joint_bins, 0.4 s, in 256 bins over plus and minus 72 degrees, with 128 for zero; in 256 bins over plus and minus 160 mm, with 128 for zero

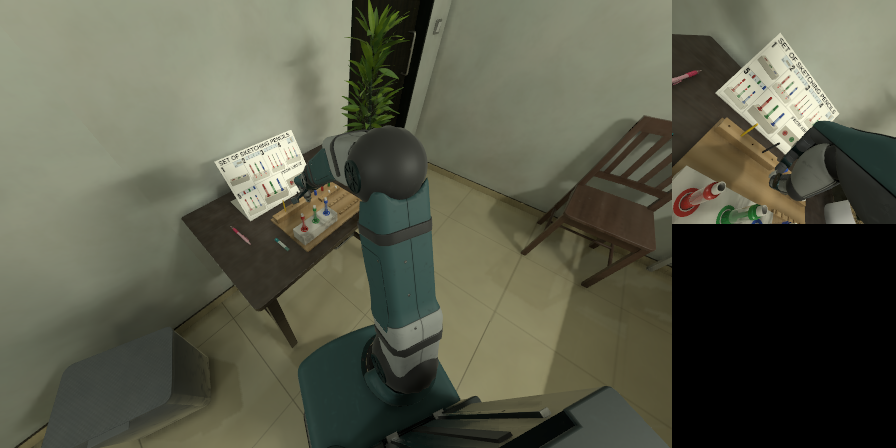R joints -4 22 109 6 -14, 644 46 162, 12 -13 -98, 96 25 9, 0, tips 15 39 124, 16 57 125, 7 45 64. Torso joints 529. Base. Camera 14 148 728, 62 -21 -75, -32 -95 0

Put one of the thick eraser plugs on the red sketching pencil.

122 114 145 124 130 0 128 128 128 128 128 128 128 128 128 128 128 128 128
